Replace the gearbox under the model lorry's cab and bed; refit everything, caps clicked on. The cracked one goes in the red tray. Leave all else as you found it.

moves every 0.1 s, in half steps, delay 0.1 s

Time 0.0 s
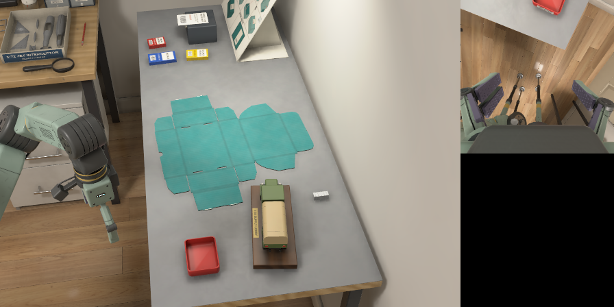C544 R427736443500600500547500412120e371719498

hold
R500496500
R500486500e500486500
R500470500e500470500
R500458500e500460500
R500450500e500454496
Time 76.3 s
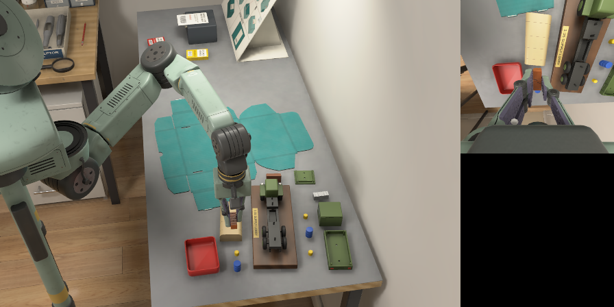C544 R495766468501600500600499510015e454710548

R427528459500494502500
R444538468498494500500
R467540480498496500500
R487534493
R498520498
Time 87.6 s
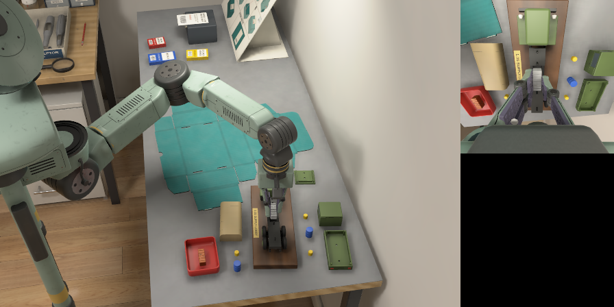C544 R523775484500600500600500500015e460723547

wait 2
R500502500
R500506500
R500508500
R500510500
R500510500
R500510500
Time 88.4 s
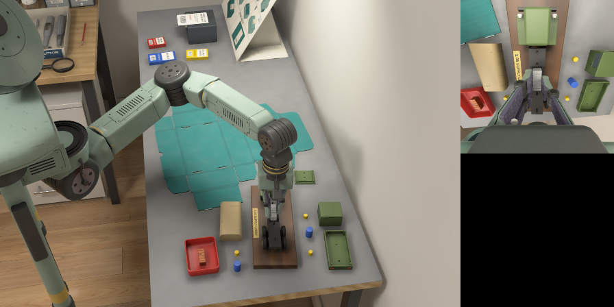C544 R523776484500600500600500500015e460724548

R500510500
R500510500
R500510500
R502510500
hold
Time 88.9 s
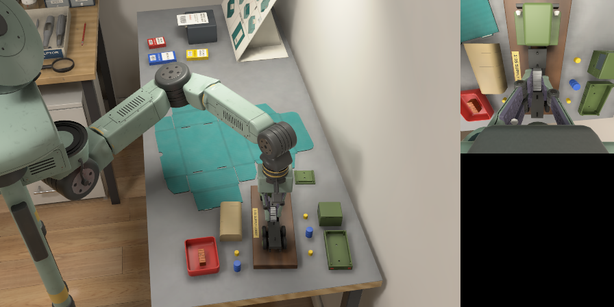C544 R523779483500600500600500500015e460725548

R500502500
hold
hold
R500500500502500502515
hold
R500500500500500500500
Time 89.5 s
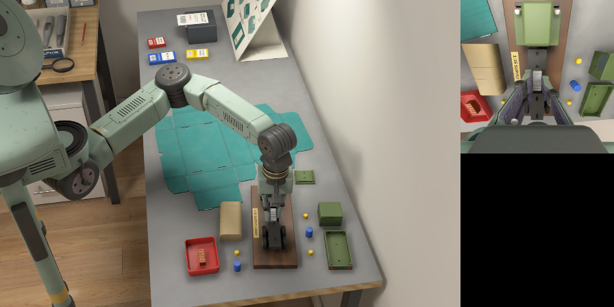C544 R523780484500600500600500500016e460726548

hold
hold
hold
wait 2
R500482500
R502460502500500500540
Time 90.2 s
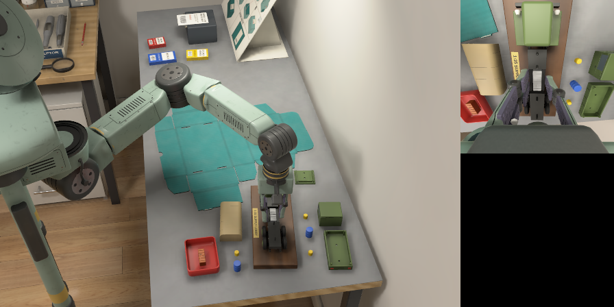C544 R523780484500600500600500500030e460726548

R509442515
R518438533
R534460560
R548484583
R555502592
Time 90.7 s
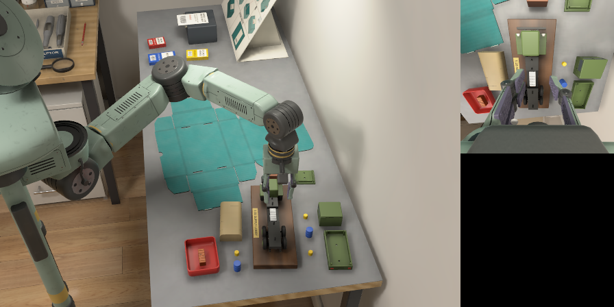C544 R527767491500600500600500500051e459720547

R555508594
R553510593
R553514593
R552526589
R548542581
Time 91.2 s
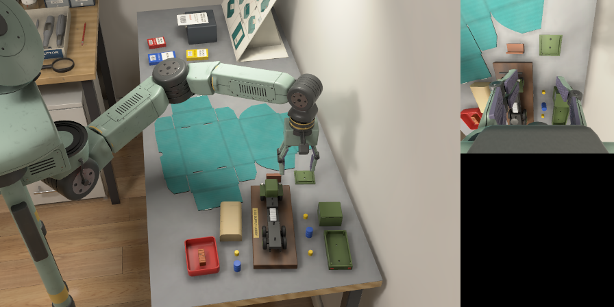C544 R542768516499600500600501500070e459722548

R530562550
R511576519
R504568504
R502546500
R500524500
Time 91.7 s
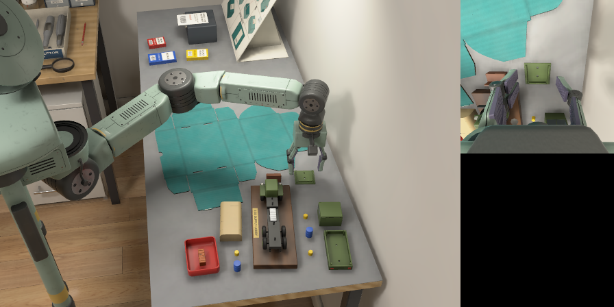C544 R549784528499600500600501500070e461730547

hold
hold
hold
hold
R500508498
R500516498
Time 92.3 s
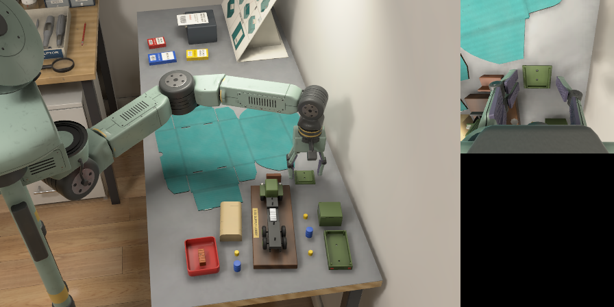C544 R549787528500600500600500500070e461732548

R500518500
R498514500
R498508500
hold
hold
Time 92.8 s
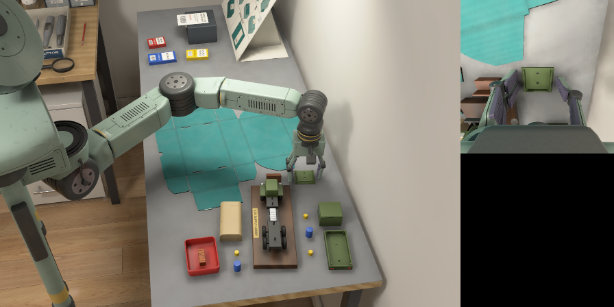C544 R548791528500600500600500500070e461734548

R502500500500500500481
hold
hold
hold
hold
hold
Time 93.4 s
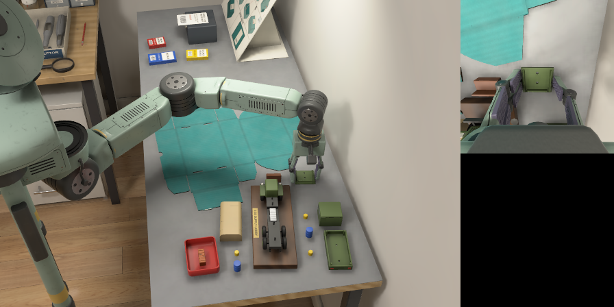C544 R549791528500600500600500500058e461734548

hold
R500500500500500500491
hold
hold
hold
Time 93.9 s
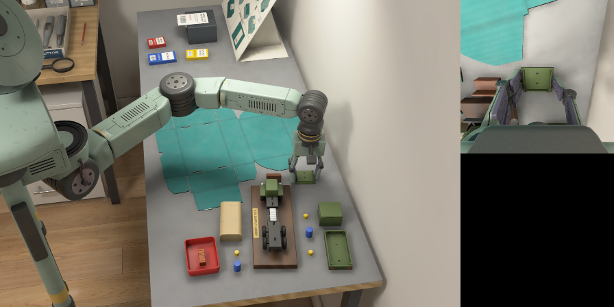C544 R549791528500600500600500500057e461734548

hold
R500482500
R500462500
R498440498
R493428492
R480428473
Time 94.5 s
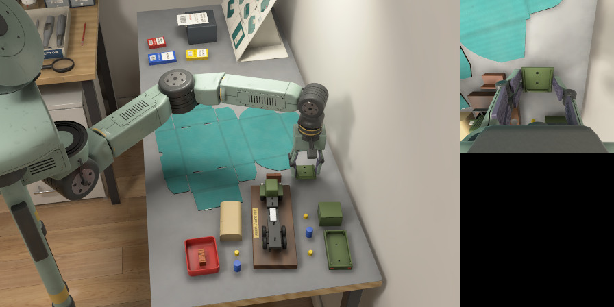C544 R549783528500600500600500500057e461730548

R462436448
R451448433e483480511
R447458425
R445466424
R444470422
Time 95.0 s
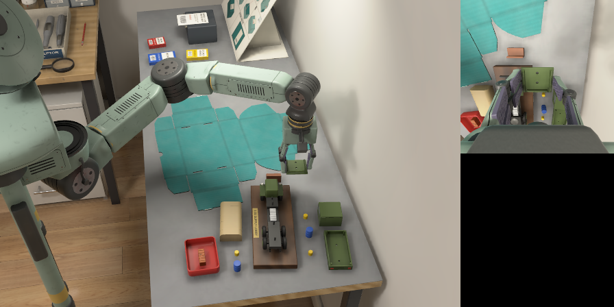C544 R539767514501600501600499500057e457722549

R444474422
R445484424
R458514441
R473542462
R489548483
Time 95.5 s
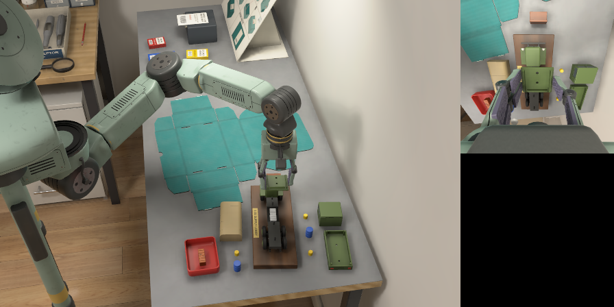C544 R525763494500600501600500500057e455718550

R498536494
R500520498
hold
hold
hold
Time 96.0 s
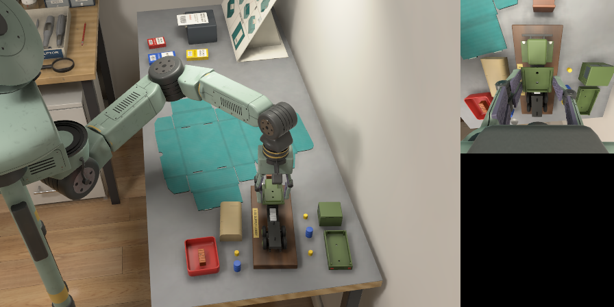C544 R523771492500600500600500500057e456722551

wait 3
R500502500
R500506502
R500510502
R500510500
R500510498
R500510500
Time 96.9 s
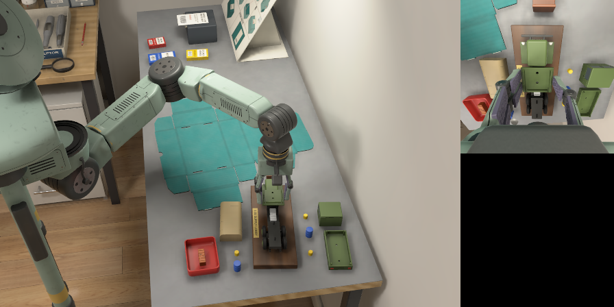C544 R523773492500600500600500500057e456723551

R500510500
R500510500
R500512500
R500512500
R500510500
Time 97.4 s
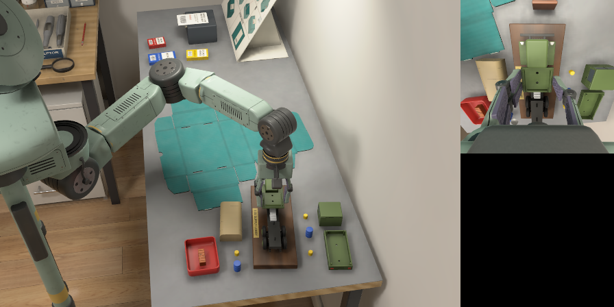C544 R523775492500600500600500500057e456724551

R500510500
R500508500
hold
hold
hold
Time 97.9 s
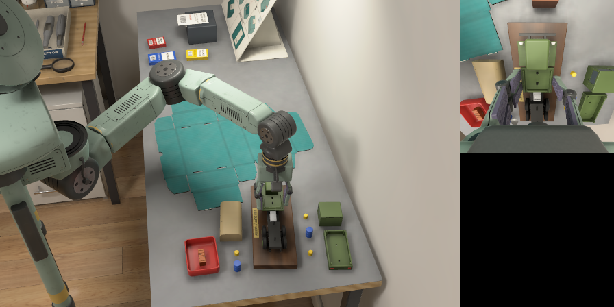C544 R523778492500600500600500500057e456726551

R500500500500500500512
hold
hold
hold
hold
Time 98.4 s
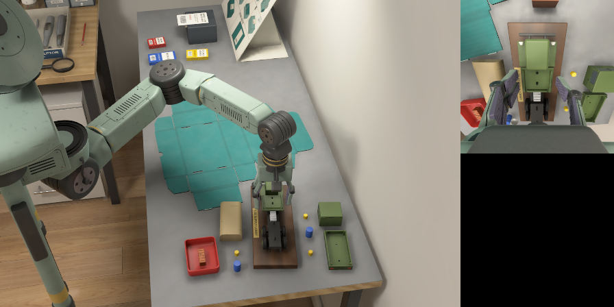C544 R523778492500600500600500500069e456726551

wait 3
R500482500
R502462500500500500460
R516442497500500500460
R538438495500500500460
R568460491500500500460
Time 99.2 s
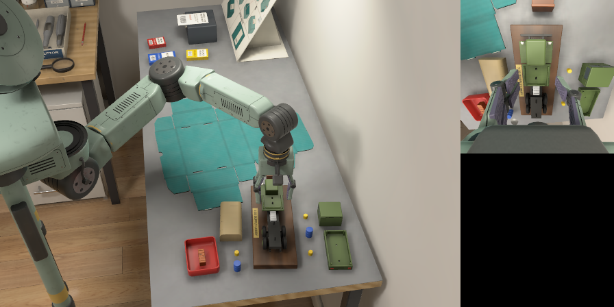C544 R525770492500600500600500500065e457722550

R589490486500500500464
R585530486
R570560491
R538578497
R514584499
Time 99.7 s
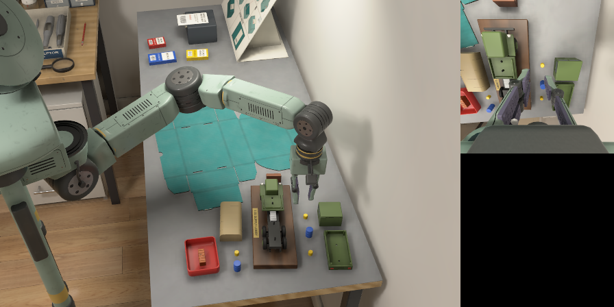C544 R544771489499600500600501500022e469723537

R500568500
R498546500
R500522500
R500508500
hold
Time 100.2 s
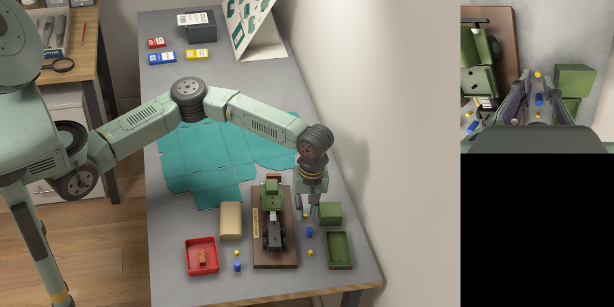C544 R546786489500600500600500500022e470730537

hold
hold
R502506500
R502514500
R500516500
R500514500
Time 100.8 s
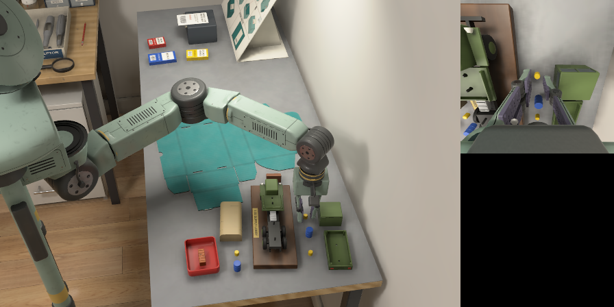C544 R546788489500600500600500500022e470731537

hold
hold
R500500500500500498478
hold
R500500500500500500500
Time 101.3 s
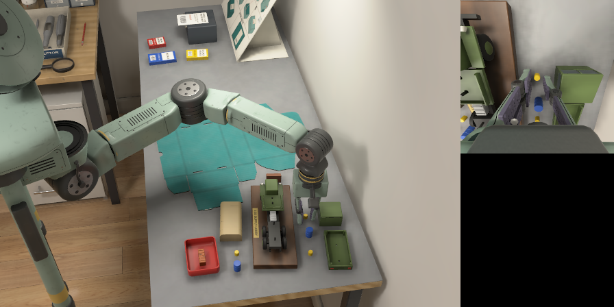C544 R546789489501600500600499500020e470732538

hold
hold
hold
hold
hold
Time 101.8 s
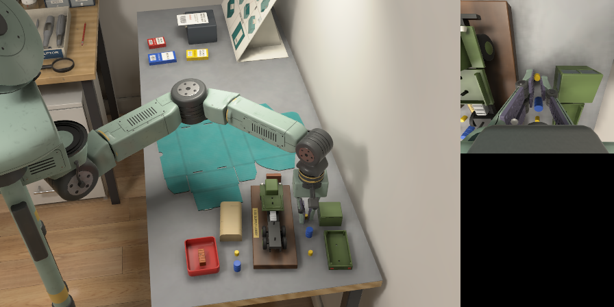C544 R546789489500600500600500500011e470732538

hold
hold
R500480500
R496458500
R482434499
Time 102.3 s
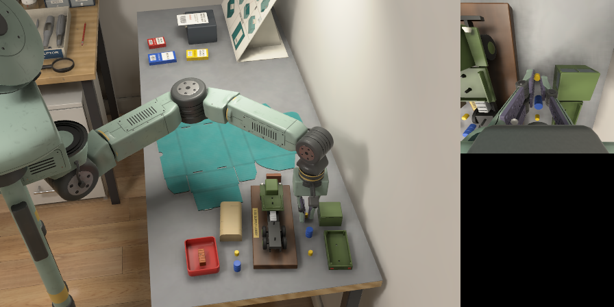C544 R546786489500600500600500500011e470731538

R464420500
R440422502
R420434504
R416462504
R426490503e461500539
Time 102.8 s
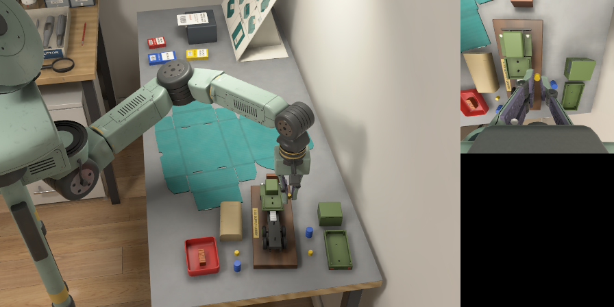C544 R531768489501600500600499500011e462721544

R456518503
R484532501
R498526500
hold
hold
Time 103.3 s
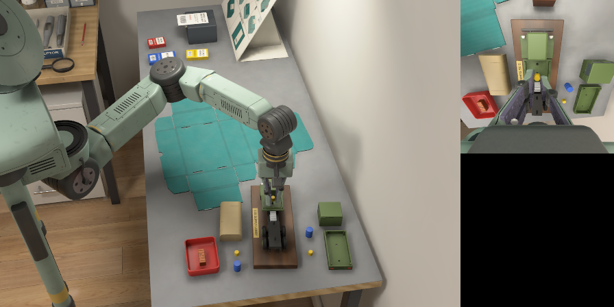C544 R523772490500600500600500500011e457722550

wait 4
R500502498
R500506498
R500510500
R500512500
R500512500
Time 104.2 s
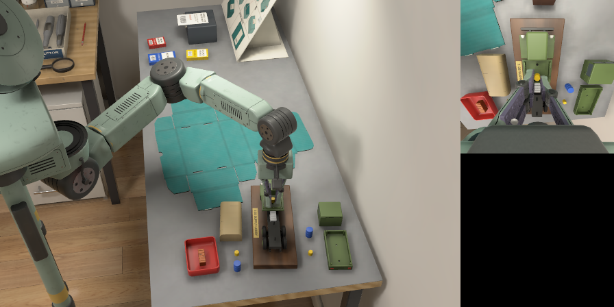C544 R523773490500600500600500500011e457723550

R500510500
R500508500
hold
hold
R500508500
R500516500
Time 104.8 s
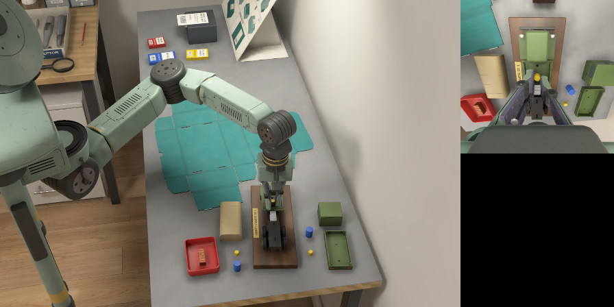C544 R523775490500600500600500500011e457724550

R500520500
R500524500
R502524500
hold
R502516500
R500508500
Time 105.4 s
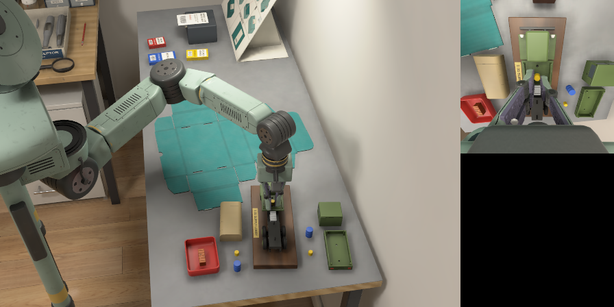C544 R523775490501600501600499500011e457724550

R500502500
R500498500
R502496500
hold
R500496500
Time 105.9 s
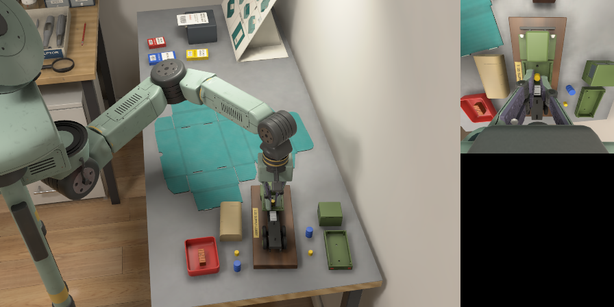C544 R523775490500600500600500500011e457724550

hold
R500500500
hold
hold
hold
R500500500500500500510
R500500500500500500507
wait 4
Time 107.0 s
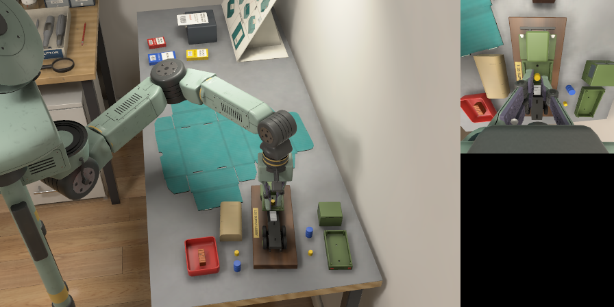C544 R523775490500600500600500500017e457724550

R500500500
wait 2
R500480502500500500536
R499462510
R501460538
R505470570
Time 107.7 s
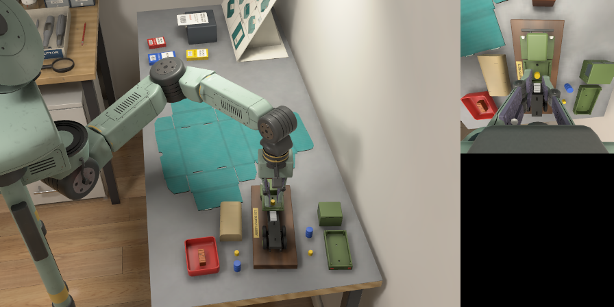C544 R523771490500600500600500500018e456722550

R508486594
R509502600
R509514604
R507526600
R505546576
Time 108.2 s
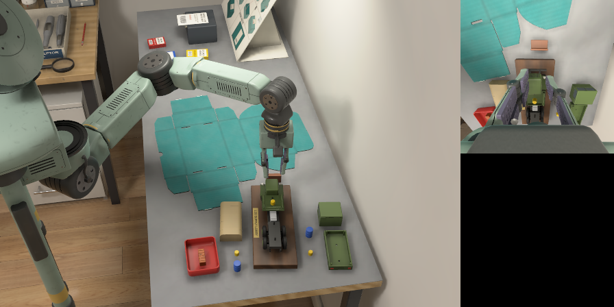C544 R525768514500600500600500500036e447722557

R503560546
R503554520
R500542506
R500522500
R500508500
